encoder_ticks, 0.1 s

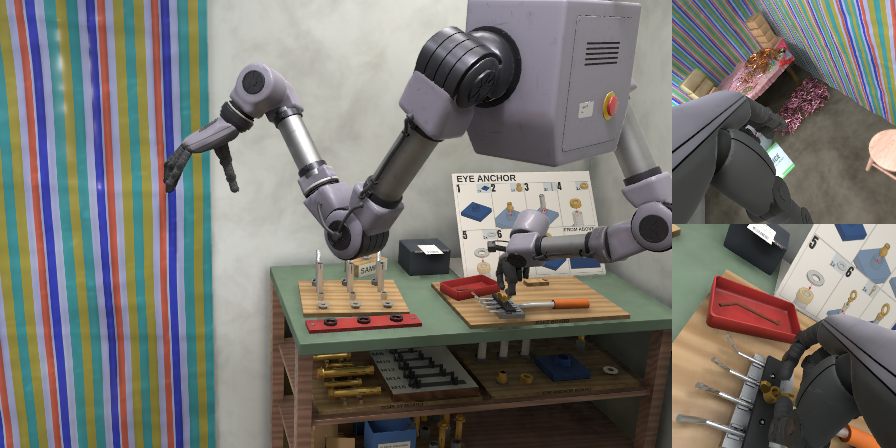R joints -38 0 111 -35 -52 66, 228 -341 58, 0 0 -100, 66 -75 0, 8, tips 14 29 107, 22 60 108, 5 44 68, -11 41 61, -27 38 55. L joints 26 2 115 -26 -109 32, 507 353 383, 5 0 -100, -68 -73 -4, 96, tips 15 12 123, 26 -105 124, 5 -106 125, -16 -106 122, -40 -102 103. Torso joints 766. Base. Camera -596 1169 704, 65 -70 -28, -73 -69 3
1613,2046,3309,1649,1461,2795,8,14,29,107,22,60,108,5,44,68,-11,41,61,-27,38,55,2347,2069,3354,1753,807,2411,96,15,12,123,26,-105,124,5,-106,125,-16,-106,122,-40,-102,103,766,0,0,2048

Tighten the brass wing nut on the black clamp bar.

1564,2151,3344,1857,1600,2500,9,15,29,107,22,63,109,5,44,73,-11,41,64,-27,38,58,2346,2069,3354,1753,808,2411,96,15,12,123,26,-105,124,5,-106,125,-16,-106,122,-40,-102,103,766,0,0,2048
